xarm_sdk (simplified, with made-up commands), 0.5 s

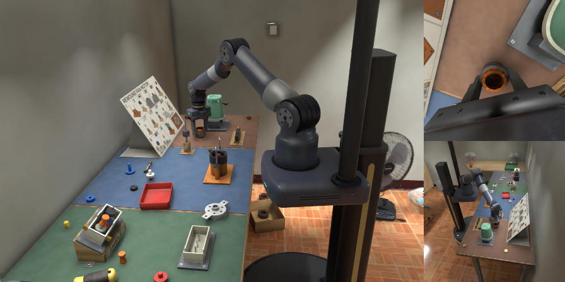R 403 -502 28, 0 0 -100, -82 -57 0, 58. Base. Camera 344 1082 668, 0 -92 -40, -100 2 -5
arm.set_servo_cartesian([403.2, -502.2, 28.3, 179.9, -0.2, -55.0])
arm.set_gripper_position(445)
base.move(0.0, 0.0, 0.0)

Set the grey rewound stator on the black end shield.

arm.set_servo_cartesian([398.7, -480.0, 65.0, 179.9, -0.2, -55.0])
arm.set_gripper_position(368)
